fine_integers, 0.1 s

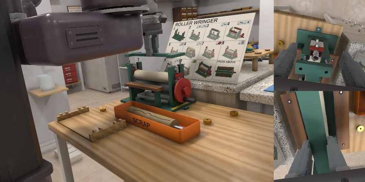R 518 62 223, 0 1 -100, -99 15 0, 30. L 548 234 242, 0 0 -100, 99 -17 0, 80. Base. Camera -287 -520 324, 73 63 -26, 63 -77 -10
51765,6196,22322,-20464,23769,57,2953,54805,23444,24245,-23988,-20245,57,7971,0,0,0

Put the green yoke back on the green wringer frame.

51722,6192,21721,-20264,23957,55,0,54805,23449,24240,-23980,-20239,40,7971,3,0,0
